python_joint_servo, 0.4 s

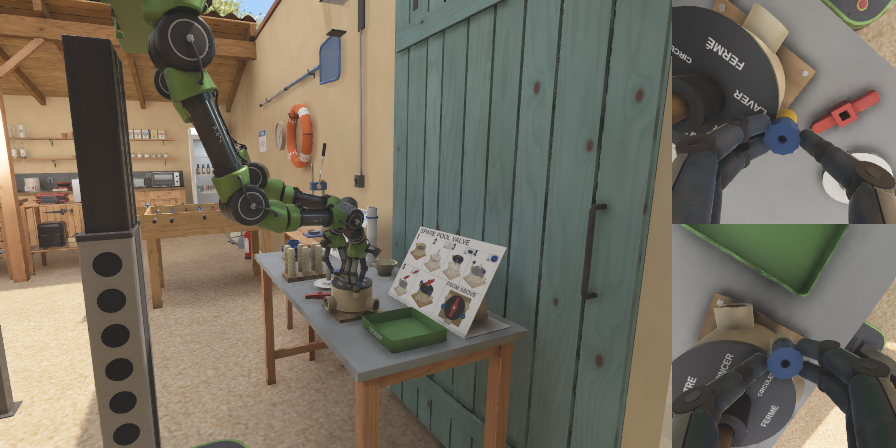R joints -13 14 72 15 -53 154, 576 -86 929, -7 -5 -100, -83 -56 9, 24, tips 0 -22 145, 12 20 147, -12 19 147. L joints -20 31 45 -22 -103 -39, 576 77 930, 5 -7 -100, -51 85 -9, 24, tips 0 21 145, 12 -20 147, -12 -19 147. Torso joints 836. Base. Camera 50 -1155 1329, 39 91 -17, 92 -39 -1
right.servo_j([-0.231, 0.239, 1.255, 0.259, -0.930, 2.684])
right.gripper.move(0.024)
right.move_thumb(0.000, -0.022, 0.145)
right.move_index(0.012, 0.020, 0.147)
right.move_middle(-0.012, 0.019, 0.147)
left.servo_j([-0.348, 0.548, 0.780, -0.385, -1.805, -0.677])
left.gripper.move(0.024)
left.move_thumb(0.000, 0.021, 0.145)
left.move_index(0.012, -0.020, 0.147)
left.move_middle(-0.012, -0.019, 0.147)
torso.move(0.836)
base.move(0.000, 0.000, 0.000)

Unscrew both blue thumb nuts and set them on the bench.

right.servo_j([-0.196, 0.278, 1.202, 0.486, -1.092, 2.172])
right.gripper.move(0.006)
right.move_thumb(0.000, -0.001, 0.136)
right.move_index(0.012, 0.003, 0.140)
right.move_middle(-0.012, 0.003, 0.140)
left.servo_j([-0.313, 0.602, 0.688, -0.167, -1.873, -0.280])
left.gripper.move(0.006)
left.move_thumb(0.000, 0.007, 0.140)
left.move_index(0.012, -0.009, 0.143)
left.move_middle(-0.012, -0.008, 0.143)
